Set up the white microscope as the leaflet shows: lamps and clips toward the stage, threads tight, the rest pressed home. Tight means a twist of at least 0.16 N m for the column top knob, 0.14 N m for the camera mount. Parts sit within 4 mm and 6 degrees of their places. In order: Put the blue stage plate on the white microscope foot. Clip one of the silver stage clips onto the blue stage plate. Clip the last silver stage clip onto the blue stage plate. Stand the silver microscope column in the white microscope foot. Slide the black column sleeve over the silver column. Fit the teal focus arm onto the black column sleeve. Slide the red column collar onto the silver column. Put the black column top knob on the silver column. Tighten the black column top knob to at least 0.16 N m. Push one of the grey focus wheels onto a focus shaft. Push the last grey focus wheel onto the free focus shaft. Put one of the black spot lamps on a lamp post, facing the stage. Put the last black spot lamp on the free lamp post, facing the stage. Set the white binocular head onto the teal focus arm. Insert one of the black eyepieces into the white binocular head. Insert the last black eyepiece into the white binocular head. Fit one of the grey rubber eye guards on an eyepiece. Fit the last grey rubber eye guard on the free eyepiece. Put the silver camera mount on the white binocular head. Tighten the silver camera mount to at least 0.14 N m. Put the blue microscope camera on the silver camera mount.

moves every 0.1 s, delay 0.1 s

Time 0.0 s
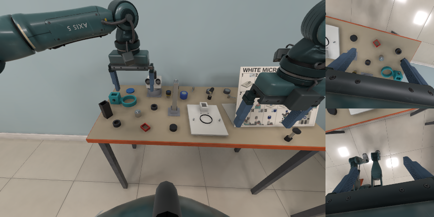C541 R561562308500600500600500497110e621540277 L475565352500600501400500503110e414518308

hold
R505503502
R512508505e509497487
R521514509e513495479
R527518512e515496475
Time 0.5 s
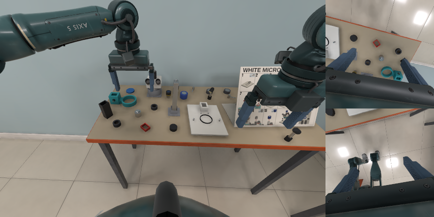C541 R564565309500600500600500497110e622540275 L475565352500600501400500503110e414518308

R527519513e512500478
R523516511
R515510507
hold
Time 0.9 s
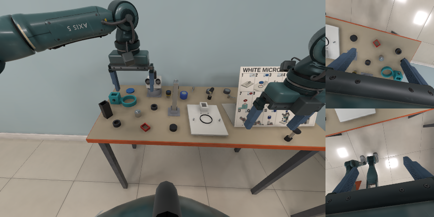C541 R575572314500600499600500497110e627539266 L475565352500600501400500503110e414518308

hold
hold
R500500500
R500499500 L500499500
R500495500e501494498 L500495500e500495500
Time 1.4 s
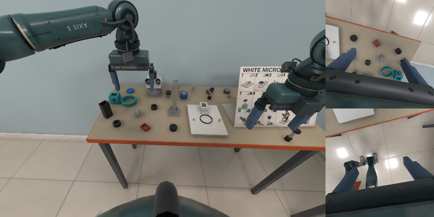C541 R576573314501600500600499497110e627540265 L475565352500600501400500503110e414518308

R500486500500500501500e501486498 L500487500e500486500
R500478500e500480499 L500478500e500479500
R500474500e500477500 L500474500e501476500
R500475500e500477501 L500475500e501477500
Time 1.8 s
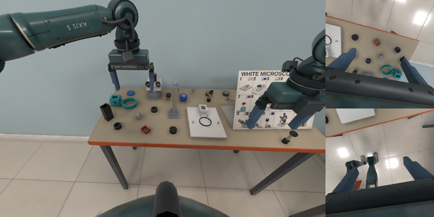C541 R576572314500600500600500497110e627541265 L475564352500600501400500503110e414519308

R500477500e500479500 L500477500e500478500
R500478500e500479500 L500478500e500478500
R500482500e500479499 L500481500e500480500
R500489500e501484498 L500489500e499485500
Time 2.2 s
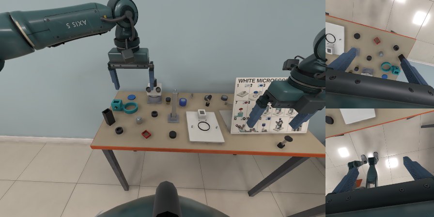C541 R576571314500600500600500497110e627540265 L475563352500600501400500503110e414518308

hold
R500500500
hold
hold
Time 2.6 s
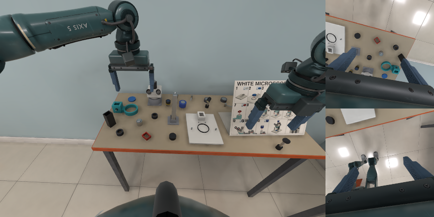C541 R576573314500600500600500497110e627539265 L475565352500600501400500503110e414518308

hold
B501499498
B506495494
B512490488
B519485481
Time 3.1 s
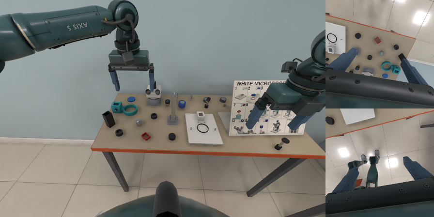C541 R576572314500600500600500497110e628539265 L475565353501600501400501503110e415518308

R501501501500500500500 B525480474
B530475468
B535471463
B539468459
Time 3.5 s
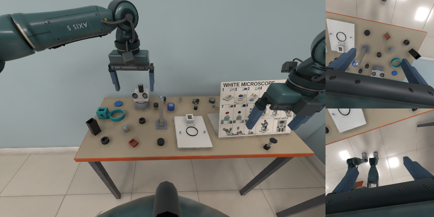C541 R576572314500600500600500497110e628539265 L475565352501600501400501503110e415518308

B542465455
B544462452
R501500500 B545460450
B546460450
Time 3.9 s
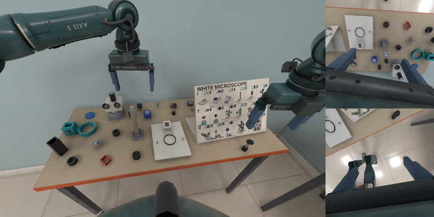C541 R576572314500600500600500497110e628539265 L475565352501600501400501503110e415518308

B546461450
B545462451
B543463453
B541465456
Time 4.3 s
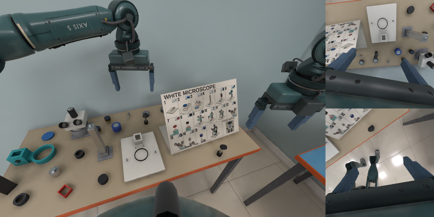C541 R576572314500600500600500497110e627539264 L475565352500600500400500503110e414518308

B537468460
B533472465
B528477470
B523482475
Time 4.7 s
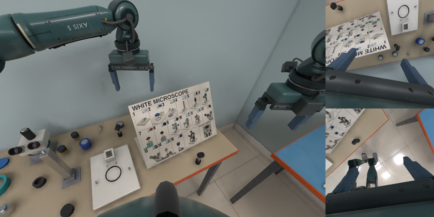C541 R576572314500600500600500497110e627539264 L475565352500600500400500503110e414518307

B517487482
B511491489
hold
hold
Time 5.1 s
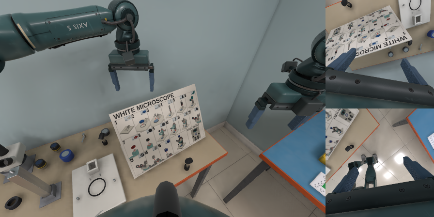C541 R576572314500600500600500497110e627539264 L475565352500600500400500503110e414518308

hold
hold
hold
hold
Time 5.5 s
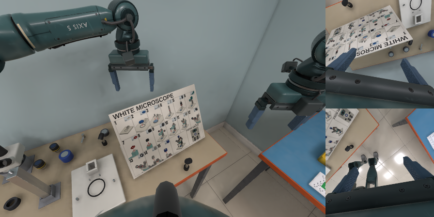C541 R576572314500600500600500497110e627539265 L475565352500600501400500503110e414518308

hold
hold
L490501497501494500500
L478502493501486501500
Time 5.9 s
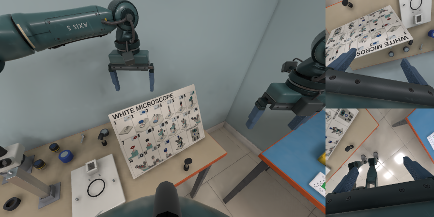C541 R576572314500600500600500497110e627539265 L475565352500600501400500503110e414518308

L463503489502479501500
L454503487502473501500
L447504485503469502500
L444505483503466502500
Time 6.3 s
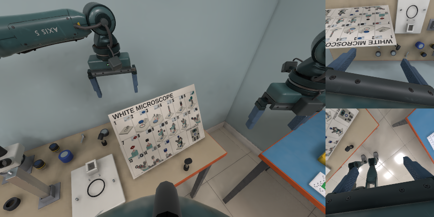C541 R576572314500600500600500497110e627539265 L458566348498600504405500469110e402518302

L443505482503465502500e460503466
L443505483502466502500e464504465
L443505483502466502500e467507464
L442505482503466502500
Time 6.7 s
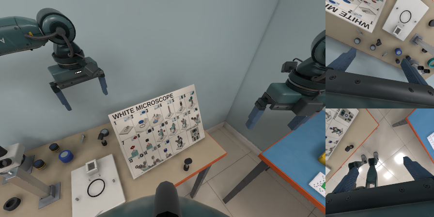C541 R576572314500600500600500497110e627539265 L434568341493600506432500426110e384520288

L442504482503466502500
L442504482503465502495
L443505482504465502500
L443505482505466502497
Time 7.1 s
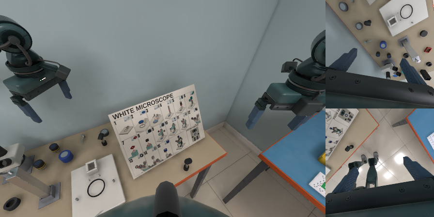C541 R576572314500600500600500497110e627539265 L409570333488599506478504403105e372526271

L443505483505467501500
L443504483506467501496
L443505483507466501500
L443505483507466501495
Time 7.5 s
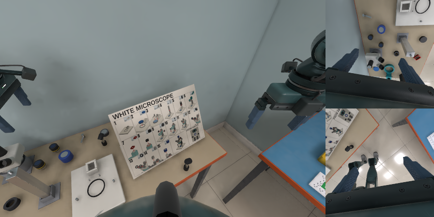C541 R576572314500600500600500497110e627539265 L384572326484598508527512405099e366533255

L443505483508467501500
L443504482508467501495
L443504482508467501500
L443505483508466501497e500511481
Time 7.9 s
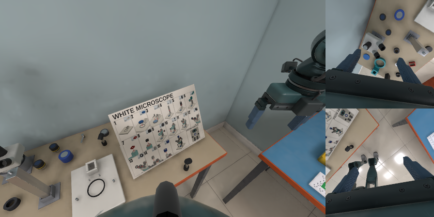C541 R576572314500600500600500497110e627539265 L359574319479597510569522431089e364539242

L444507483508466501500e501511485
L449508484507469501500e502510489
L469506490505481501500e500503494
Le500500498
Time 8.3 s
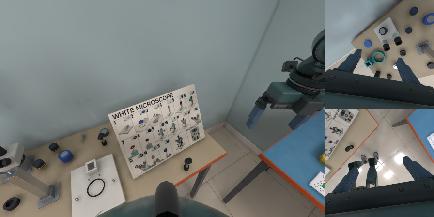C541 R576572314500600500600500497110e627539265 L339576312475596510591527469086e364543235

L500500500
hold
L497502500500498500503
L482511495504486500500
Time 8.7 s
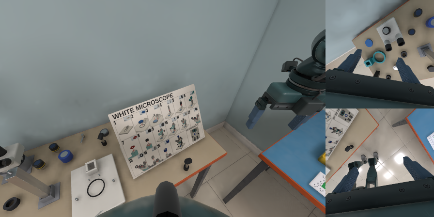C541 R576572314500600500600500497110e627539265 L336577312474596510593528475086e364543234

L467522490508474500492
L463532488510468500500
L466539490511467500500e502507492
L471546491512468500500
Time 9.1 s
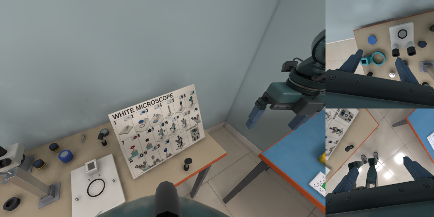C541 R576572314500600500600500497110e627539265 L323588308471595510595528514081e364544232

L474550493513468500500
L476553492513468500500
L476553493513468500500
L477554493513468500500e497489519
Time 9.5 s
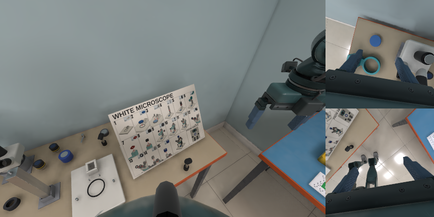C541 R576572314500600500600500497110e627539265 L312609305466593512577520561081e364545231

L477553493513468500500e499488529
L478551493513469500500e501495538
L479545495512472501500e504504541
L483537498508481501500
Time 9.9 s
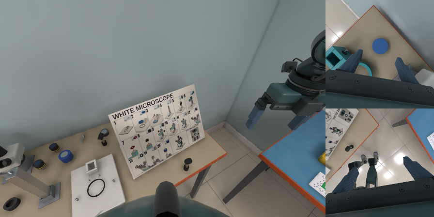C541 R576572314500600500600500497110e627539265 L303629302462592512546507589081e364542243

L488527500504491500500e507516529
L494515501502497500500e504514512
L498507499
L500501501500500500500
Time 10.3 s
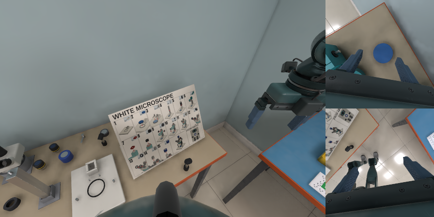C541 R576572314500600500600500497110e627539265 L298642302460591512528500596081e366547255

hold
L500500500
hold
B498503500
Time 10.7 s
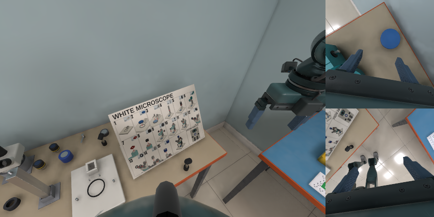C541 R576572314500600500600500497110e627539265 L298642302460591512528500596081e366548255

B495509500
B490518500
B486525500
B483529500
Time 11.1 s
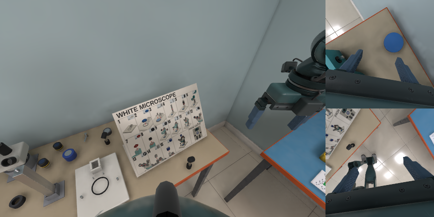C541 R576573314500600500600500497110e628539265 L298642302459591512528500596081e367548256

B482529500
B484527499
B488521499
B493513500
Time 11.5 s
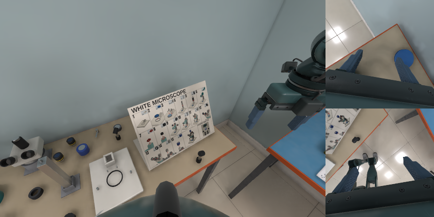C541 R576572314500600500600500497110e629539266 L298642302460591512528500596081e367548256

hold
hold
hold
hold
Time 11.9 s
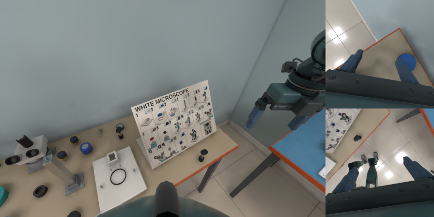C541 R576572314500600500600500497110e627539265 L298642302460591512528500596081e366548255

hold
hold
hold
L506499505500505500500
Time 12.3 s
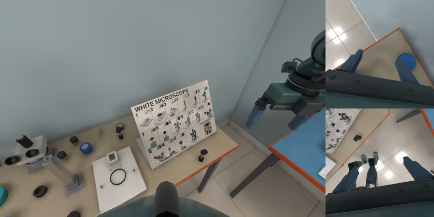C541 R576572314500600500600500497110e627539265 L298642302460591512528500596081e366548255

L513498510500512500500
L521496516500518500500
L526495520500523500500
L528494522500525500500
